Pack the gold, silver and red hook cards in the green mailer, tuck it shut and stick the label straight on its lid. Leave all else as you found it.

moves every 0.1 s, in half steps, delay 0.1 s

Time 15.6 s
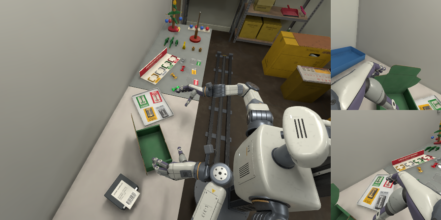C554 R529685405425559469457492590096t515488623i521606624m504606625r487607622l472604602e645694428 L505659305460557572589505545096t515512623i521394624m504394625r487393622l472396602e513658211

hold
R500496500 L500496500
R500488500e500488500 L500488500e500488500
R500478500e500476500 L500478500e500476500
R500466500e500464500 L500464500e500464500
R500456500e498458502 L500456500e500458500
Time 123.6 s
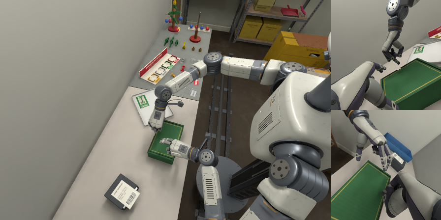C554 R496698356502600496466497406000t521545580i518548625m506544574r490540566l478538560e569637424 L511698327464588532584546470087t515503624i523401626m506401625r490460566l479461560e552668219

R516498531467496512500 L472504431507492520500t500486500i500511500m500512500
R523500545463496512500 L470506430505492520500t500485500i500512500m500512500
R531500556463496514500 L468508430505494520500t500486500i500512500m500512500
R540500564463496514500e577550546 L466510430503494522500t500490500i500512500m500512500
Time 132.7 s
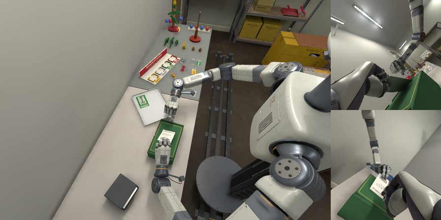C554 R512701369484579441479439424000t521545580i518548625m506544574r490540566l478538560e597663436 L503701338495541591486590458000t515459624i524447625m506448625r490457556l478458551e535659228

R483510441e474512471
R492508470
R497504490 L500500500t499489496i499506497
hold
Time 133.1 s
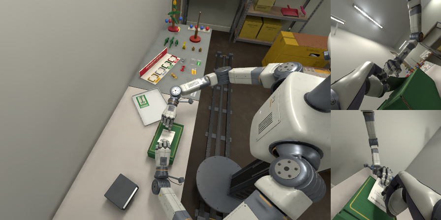C554 R509702358484579441479439424000t521545580i518548625m506544574r490540566l478538560e594664432 L503703338495541591486590459000t515459624i524447625m506448625r490457556l478458551e535660228

hold
R498514494
R495528490
R495536490
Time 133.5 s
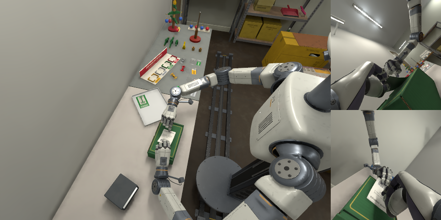C554 R509704358484579441479439424000t521545580i518548625m506544574r490540566l478538560e593666430 L503703338495541591486590458000t515459624i524447624m506448625r490457556l478458551e535660228

R498532496
R500528498
R500524500
R500516500
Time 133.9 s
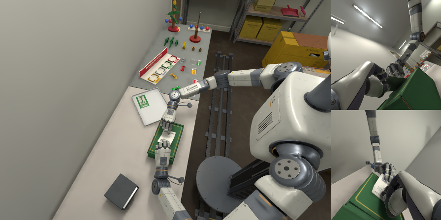C554 R508710357483579441480438424000t521545580i518548625m506544574r490540566l478538560e593668427 L503703338495541591486590458000t515459624i524448624m506448625r490457556l478458551e535660228

Ri500499500
hold
Ri500498499
Ri500498499
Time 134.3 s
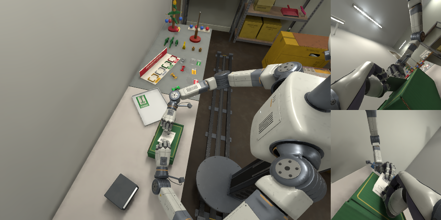C554 R508710357483578440480438424000t521545580i517549625m506544574r490540566l478538560e593668427 L503703338495541591486590458000t515459624i524448624m506448625r490457556l478458551e535660228

Lt500494498i499503499m500503498
Lt501500500i500499500m500501500
Lt500502500i500498500m500498500
Lt500504500i500496500m500496500
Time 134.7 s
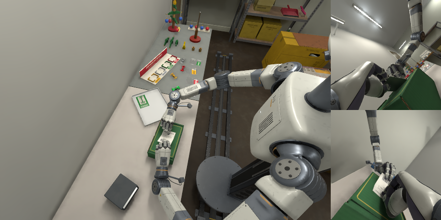C554 R508710357483578440480438424000t521544580i517548624m506544574r490540566l478538560e593668427 L503703338495541591486590458000t515460624i524447624m506447626r490457556l478458551e535660228

Lt500510500i501490501m500488500r500501502l500501501
Lt500512500i500492501r500503503l500500503
Lt501511500i500494501m500493500r500502506l500501503
Lt501508500r500501504l501502506
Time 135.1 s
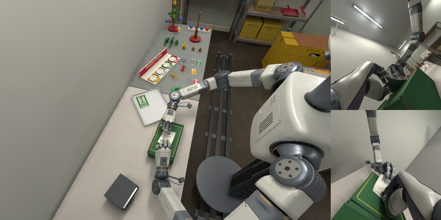C554 R508710357483579440480438424000t521544580i517548624m506544574r490540566l478538560e593668427 L503703338495541591486590458018t515470624i524438625m506436626r490459558l478459553e535660228

L498500500496500500500i500498500
Ri499499500 L498500502488500503500r500500502l500500503
L498498502478500507500t500500501l500500502
Ri499500500 L498498504470500510500t500499501r500500502
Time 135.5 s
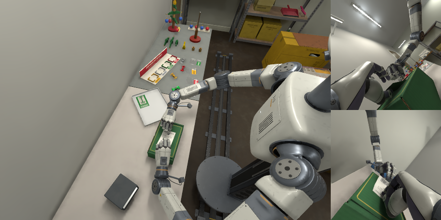C554 R508710357483579440480438424000t521544580i517549625m506544574r490540566l478538560e593668427 L503704338494546589484587454025t515476624i524436625m506435626r490460563l478460558e534658227

Ri500498499 L500498504467500512500t500498501r500500502
L500498506465500512500t500497500r500500502
L500498504465500510500t499497500r500500502
Ri501494498 L498498506465500510500t499497500
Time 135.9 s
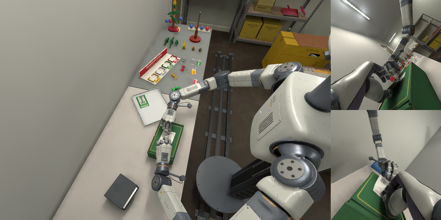C554 R508710357483579440480438424000t521544580i517550625m506544574r490540566l478538560e593668427 L503704338490563577478574436023t516473625i524436625m506435626r490460565l478461559e531649224

Ri500495498 L498498504466500510500
Ri501494498 L498498504474500509500
Ri501494498 L498498500482500505500
L498498496
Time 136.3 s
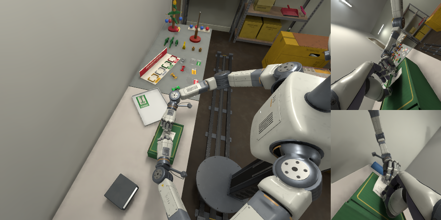C554 R508710357483578440480438424000t521544580i517550625m506544574r490540566l478538560e593668427 L503704338485577562474558423020t515471625i524436625m506435626r490460566l479461559e527642224

Ri500495498 L496498494t499500499
L496498492
L495496490
Ri500497499 L498498492t500501500
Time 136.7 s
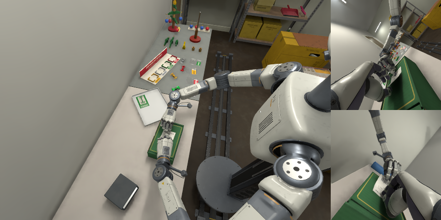C554 R508710357483578440480438424000t521544580i517549625m506544574r490540566l478538560e593668427 L503703337484578561474556421020t514470624i524436625m506435626r490460566l479461559e527640223

L498500496
hold
Ri500496499
hold
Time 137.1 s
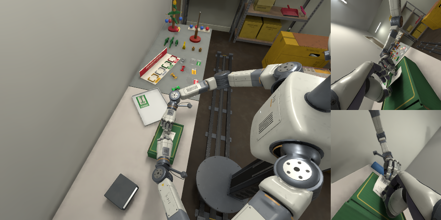C554 R508710357483578440480438424000t521544580i517550625m506544574r490540566l478538560e593668427 L503703337485578561474556421020t515471624i524436625m506435626r490460566l479461559e528640223

Ri501494498 L498500500
Ri501494498 L498500498
L495496490
L491492482
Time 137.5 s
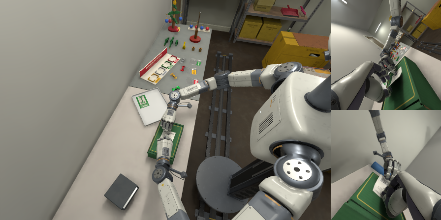C554 R508710357483578440480438424000t521544580i517548625m506544574r490540566l478538560e593668427 L503703336485578561474556421020t515471624i524436625m506435626r490460566l479461559e528639222

Ri501494498 L489486475
R500508500 L488484471
R500488498 L486474461
R498468492e495482514 L483466455
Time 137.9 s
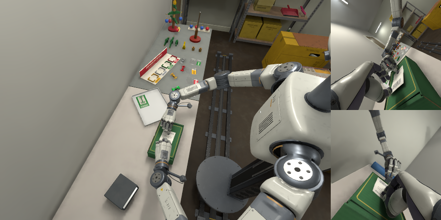C554 R508709356483579441480438424000t521544580i517547624m506544574r490540566l478538560e593668428 L501699330485578561474556422020t515471624i524436625m506435626r490460566l479461559e530636218

R488466469e482484501 L483464453
R483482445i500501500e473494479 L488470461
R485518451i500502501e478512467 L493482476
R493540476e490518472
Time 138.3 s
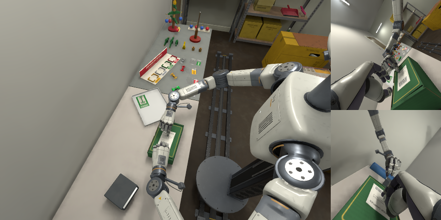C554 R506706349484579441480439424000t521544580i518545624m506544574r490540566l478538560e589667425 L498693322485578561474556421020t515471624i524436625m506435626r490460566l479461559e533631214

R498538498e499516484
R500512502i499502501e502504494
R500490500500500500500e500494504
R497474490
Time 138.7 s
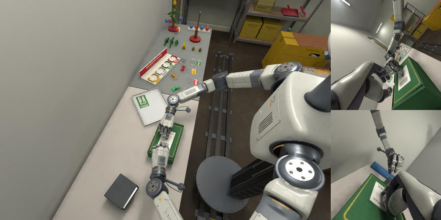C554 R506709348484579441479438424000t521544580i517548625m506544574r490540566l478538560e589668424 L498693323485578561474556421020t515471624i524436625m506435626r490460566l479461559e533630214

R488474465 L498502498
R481490443
R485516451
R493532476
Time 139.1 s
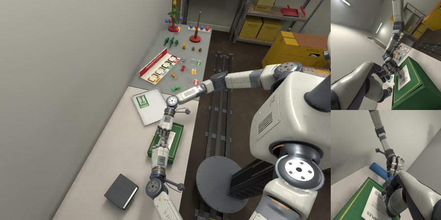C554 R503707340484579440480438424000t521544580i517548624m506544574r490540566l478538560e585668420 L498693322485578561474556421020t515471624i524436625m506435626r490460566l479461559e533631213

R500528498
R500510502
R500494504i500499500
R494482502e493486510
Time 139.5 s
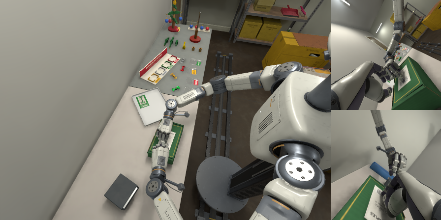C554 R503709340484579440479438424000t521544580i517549625m506544574r490540566l478538560e585669418 L498693323485578561474556421020t515471624i524436625m506435626r490460566l479461559e533631213

R474480507e482480501
R459490514
R467512512i500501500
R486528505
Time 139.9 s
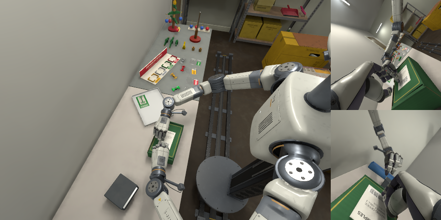C554 R497708342484579440479438424000t521544580i517546624m506544574r490540566l478538560e581667416 L498693322485578561474556421020t515471624i524436625m506435626r490460566l479461559e533631213

R500524500
R500508502
R502494504
R503482510
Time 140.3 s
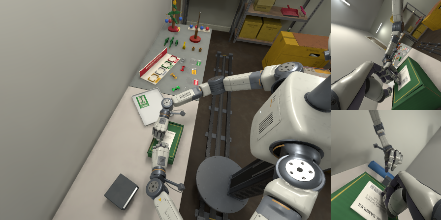C554 R497710342484579440479438424000t521544580i518547624m506544574r490540566l478538560e581668415 L498693322485578561474556421020t515471624i524436625m506435626r490460566l479461559e533631213

R512482535
R519490559i500501500e524492541
R517512551e520498527
R507524524
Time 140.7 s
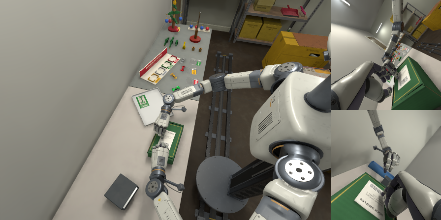C554 R500708351483579441479438424000t521544580i518545624m506544574r490540566l478538560e584666421 L498693322485578561474556421020t515471624i524436625m506435626r490460566l479461559e533631213

R500524502i500501500
hold
R500494502
R503482510
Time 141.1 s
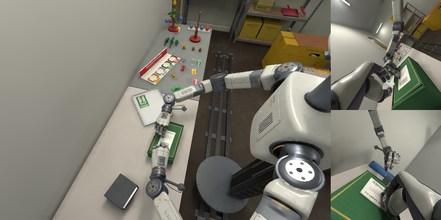C554 R500709351484579440479438424000t521544580i518545624m506544574r490540566l478538560e585667420 L498693322485578561474556421020t515471624i524436625m506435626r490460566l479461559e533631213

R510482535
R519492557
R519512549
R509524522i500501500
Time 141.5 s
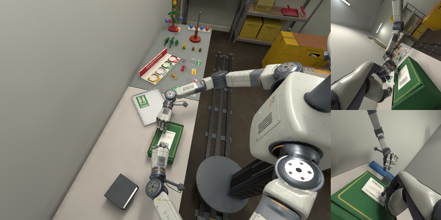C554 R503708359484579441479438424000t521544580i518545624m506544574r490540566l478538560e589666425 L498693322485578561474556421020t515471624i524436625m506435626r490460566l479461559e533631213

R500522504
R498510498
R502494498e501492510
R512482495i499501500
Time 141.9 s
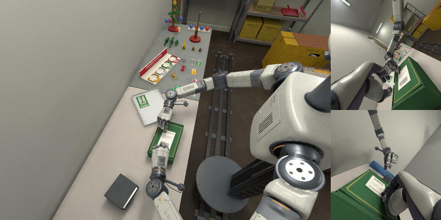C554 R503709360484579440479438424000t521544580i518545623m506544574r490540566l478538560e589667425 L498693322485578561474556421020t515471624i524436625m506435626r490460566l479461559e533631213

R547482485i499504501
R579490474i499503501
R569510478i500501500
R532522490i500502501e520510505
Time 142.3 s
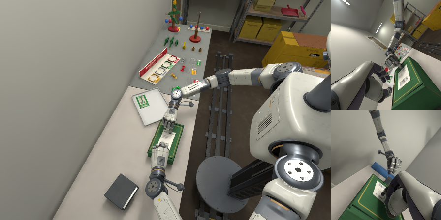C554 R514708356484579441479438424000t521544580i518546624m506544574r490540566l478538560e598668431 L498693322485578561474556421020t515471624i524436625m506435626r490460566l479461559e533631213

R502522498i500502501
R496510500
R498494498
R495482490i499502501
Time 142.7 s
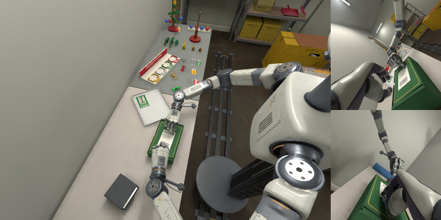C554 R515709356484579440479438424000t521544580i518547624m506544574r490540566l478538560e598668431 L498693322485578561474556421020t515471624i524436625m506435626r490460566l479461559e533631213

R486482463
R479490441
R485512449i500501500
R493524476i500501500
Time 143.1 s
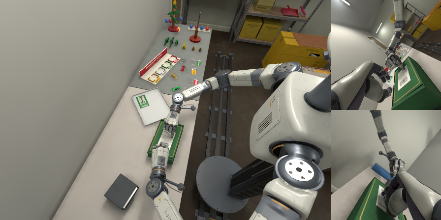C554 R512707347484579440480438424000t521544580i517547624m506544574r490540566l478538560e594669427 L498693322485578561474556421020t515471624i524436625m506435626r490460566l479461559e533631213

R500524498e498504492
R500508502
R500494500
R497482490i499502501
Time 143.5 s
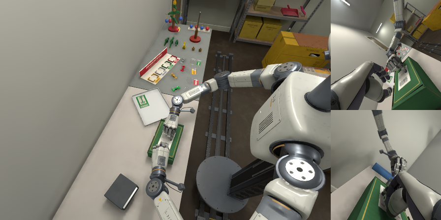C554 R512709347484579440479438424000t521544580i517547624m506544574r490540566l478538560e593669427 L498693323485578561474556421020t515471624i524436625m506435626r490460566l479461559e533631213

R488480465
R481490441i500502501
R485512449
R493526476
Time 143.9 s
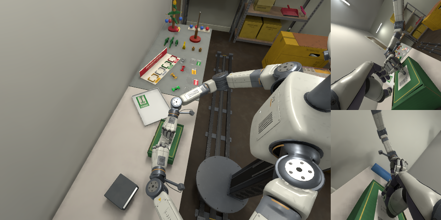C554 R509707338484579440480438424000t521544580i517548625m506544574r490540566l478538560e589670423 L498693322485578561474556421020t515471624i524436625m506435626r490460566l479461559e533631213

R498524498
R500506502
R500482502i500499500e497486514
R500462500i500498499
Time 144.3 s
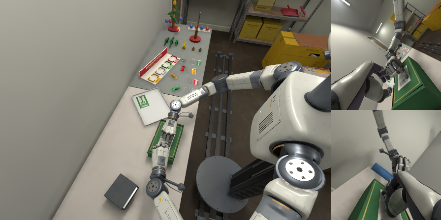C554 R509709338484579440479438424000t521544580i517549625m506544574r490540566l478538560e589670422 L498693323485578561474556421020t515471624i524436625m506435626r490460566l479461559e533631213

R498464500
hold
hold
hold
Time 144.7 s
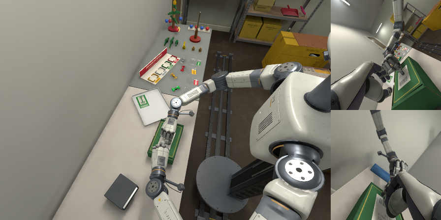C554 R509704338484579441479438424000t521544580i518546624m506544574r490540566l478538560e588668424 L498693322485578561474556421020t515471624i524436625m506435626r490460566l479461559e533631213

R500500500
R502488504 L496492494t500513500i500487500m500488499
R507466512 L489476485t500518500i500483500m500483499
R513448523 L480462473m500486500
R524442535 L476454467
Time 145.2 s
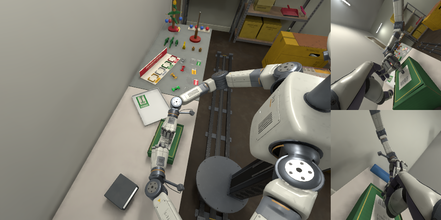C554 R510700339484579441479438424000t521544580i518546624m506544574r490540566l478538560e590665427 L496690321485578561474556421047t514484624i524422625m506422625r490460566l479461559e534628212

R533444544e529466554 L476456467
R535448546 L480460473
R533452544 L485474481
R530456538 L491486490
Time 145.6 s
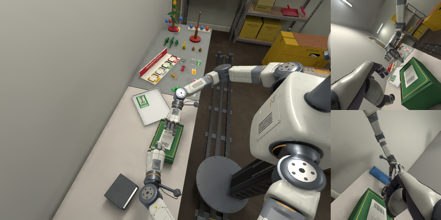C554 R516690348483579441479438424000t521544580i518546624m506544574r490540566l478538560e596659437 L492682315485578561474556421055t514489624i524419625m506419625r490460566l479461559e536625209

R522468529
L500500500
R502496504
hold
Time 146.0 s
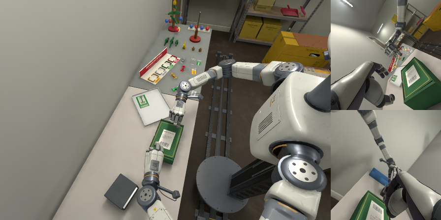C554 R519684352483579441479438424000t521544580i518546624m506544574r490540566l478538560e599657441 L492681314485578561474556421055t514489624i524419625m506419625r490460566l479461559e536624209

hold
Rt500500503i499505502m500500501
Rt499498517i499513504m499501510r500499505l500500501
Rt497482538i499538505m498513534r499502526l501497514
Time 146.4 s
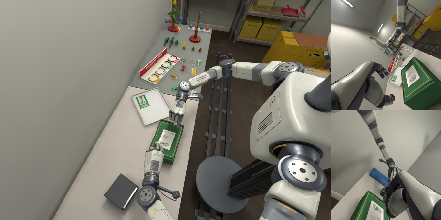C554 R519684352484579440479438424000t521544586i517550625m506543577r490540567l478538560e599657441 L492681314485578561474556421055t514489624i524419625m506419625r490460566l479461559e536624209

Rt495454540i501545502m498543547r498528550l499511539
Rt496451524i503541497m499557536r498556548l494543546
Rt498465505i503521497m500548515r499555527l493565526
Rt499483498i503514497r500535505l496552503
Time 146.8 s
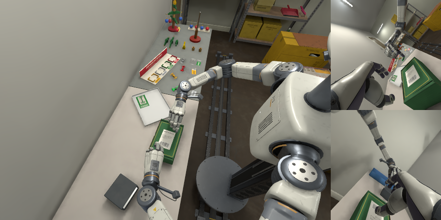C554 R519684352484579440479438424087t516496625i519597627m504598626r488588624l473578610e599657441 L491681314485578561474556421055t514489624i524419625m506419625r490460566l479461559e536624209

Rt499492498m500509499r500514498l500521495
Rm500503500r500510498l500508496
Rl500505497
hold
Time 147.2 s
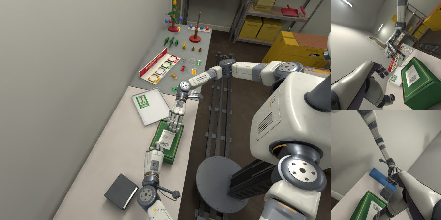C554 R519684352484579440479438424096t515488623i521604625m504607625r488605622l472603603e599657441 L491681314485578561474556421055t514489624i524419625m506419625r490460566l479461559e536624209

hold
hold
Rl500499501
hold
Rl500500501
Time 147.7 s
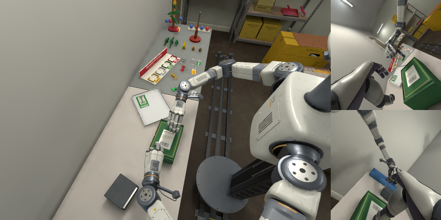C554 R519684352484579440479438424096t515488623i521604625m504607626r488606621l472604602e599657441 L491681314485578561474556421055t514489624i524419625m506419625r490460566l479461559e536624209

hold
hold
hold
hold
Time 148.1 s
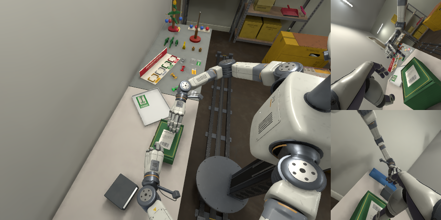C554 R519684352484579440479438424096t515488623i521604625m504607626r488606621l472603603e599657441 L491681314485578561474556421055t514489624i524419625m506419625r490460566l479461559e536624209

hold
hold
hold
hold
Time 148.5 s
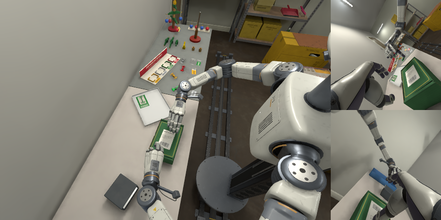C554 R519684352484579440479438424096t515488623i521604625m504607626r488606621l472603603e599657441 L491681314485578561474556421055t514489624i524419625m506419625r490460566l479461559e536624209

hold
hold
hold
hold
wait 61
done
